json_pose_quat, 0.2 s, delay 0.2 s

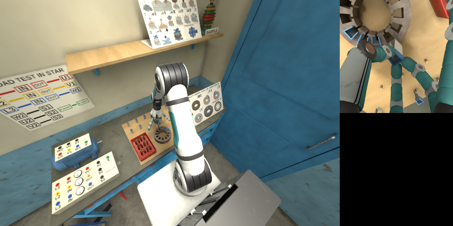R 536 -88 126, -11 14 -98, 99 4 -10, 16, tips 0 -16 146, 95 -31 143, 9 13 146, -9 13 146, -100 -32 140. Base. Camera 8 142 886, 55 -37 -75, -56 -83 0
{"arm": {"position": [0.536, -0.088, 0.126], "rotation": [0.087, -0.692, -0.716, -0.013], "gripper": 0.016, "thumb": [0.000, -0.016, 0.146], "index": [0.095, -0.031, 0.143], "middle": [0.009, 0.013, 0.146], "ring": [-0.009, 0.013, 0.146], "little": [-0.100, -0.032, 0.140]}, "base": [0.000, 0.000, 0.000]}

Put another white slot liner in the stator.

{"arm": {"position": [0.522, -0.093, 0.111], "rotation": [0.105, -0.690, -0.717, -0.009], "gripper": 0.002, "thumb": [0.000, -0.006, 0.140], "index": [0.090, -0.030, 0.145], "middle": [0.006, 0.005, 0.142], "ring": [-0.005, 0.006, 0.141]}}
